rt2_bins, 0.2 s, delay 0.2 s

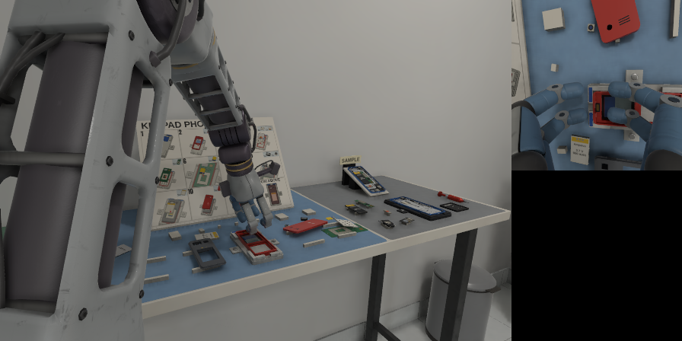R 902 100 33, 32 -7 -95, -67 -72 -17, 27, tips 18 -22 131, 18 21 131, -18 21 131, -18 -21 131. Base. Camera 279 -164 323, 90 37 -23, 38 -92 0

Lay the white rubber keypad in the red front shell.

0 154 102 134 122 118 168 161 128 128 128 128 128 128 128 128 128 128 128 128 128 128 128
